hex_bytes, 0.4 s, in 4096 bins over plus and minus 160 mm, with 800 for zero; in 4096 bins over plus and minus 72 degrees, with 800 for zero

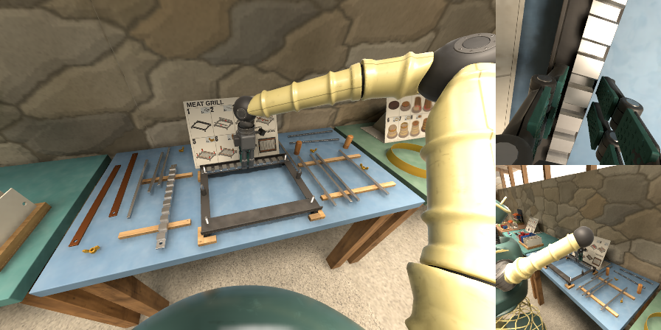R -6 453 551, 0 100 0, 22 0 -97, 33. Base. Head -1 41. Camera 522, 0 65 76, 100 0 0

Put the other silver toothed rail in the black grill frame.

68885D5668028007168FE800800800800800
